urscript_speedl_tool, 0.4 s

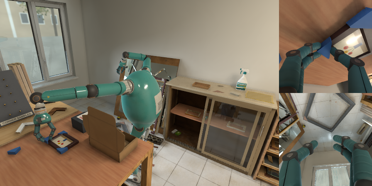R -220 509 1886, -29 93 21, -63 -2 -78, 35, tips 0 -27 146, 12 26 147, -12 26 147. L -523 602 763, 19 94 -28, 97 -13 22, 19, tips 0 18 145, 12 -18 146, -12 -17 147. Base. Camera 637, 1 38 93, 100 -2 0

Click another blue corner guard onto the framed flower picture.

speedl(in_tool([0.000, 0.000, 0.000, 0.00, 0.00, 0.00]), a=5) # right
rq_move(183) # right
set_thumb([0.000, 0.000, 0.000]) # right
set_index([0.000, 0.000, 0.000]) # right
set_middle([0.000, 0.000, 0.000]) # right
speedl(in_tool([0.001, 0.001, 0.004, 0.00, 0.00, 0.00]), a=5) # left
rq_move(247) # left
set_thumb([0.000, -0.005, -0.003]) # left
set_index([0.000, 0.005, -0.001]) # left
set_middle([0.000, 0.005, -0.002]) # left
set_base([0.000, 0.000, 0.000])
